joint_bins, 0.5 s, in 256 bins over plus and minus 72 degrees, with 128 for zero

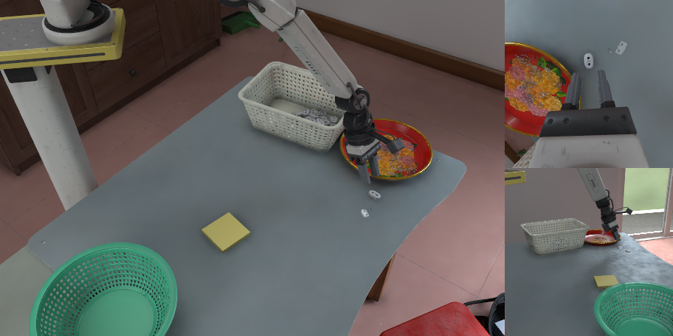R joints 13 92 50 -39 24 -107, 694 -181 56, 25 -32 -91, -79 -62 0, 25. Camera 353 -905 832, 7 71 -70, 99 -12 -3

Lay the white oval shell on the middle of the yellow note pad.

130 141 106 139 134 114 95
